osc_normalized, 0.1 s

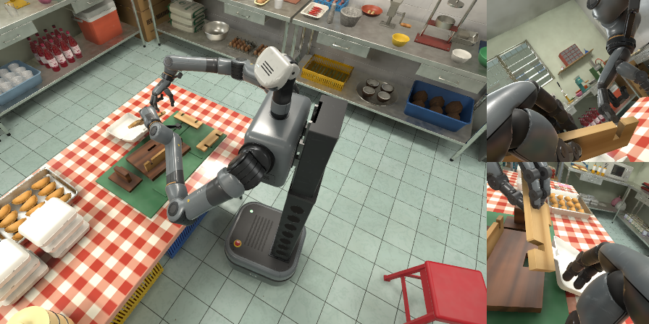R 689 -178 915, -25 24 -94, 62 78 3, 64, tips 17 7 124, 27 87 125, 6 87 124, -13 40 66. L 658 -29 979, 51 -38 -77, -64 43 -64, 7, tips 17 -35 123, 25 -59 125, 6 -58 124, -13 -56 121. Base. Camera -90 713 1920, 21 -57 -80, -93 -38 2

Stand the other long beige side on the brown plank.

[-0.013, -0.067, -0.065, -0.030, -0.053, 0.083, -0.33, 0.000, 0.000, 0.000, 0.000, 0.000, 0.000, 0.000, 0.000, 0.000, 0.000, 0.000, 0.000, 0.010, 0.024, 0.000, -0.047, 0.099, -0.021, 1.00, 0.000, 0.000, 0.000, 0.000, 0.000, 0.000, 0.000, 0.000, 0.000, 0.000, 0.000, 0.000, 0.000, 0.000, 0.000]
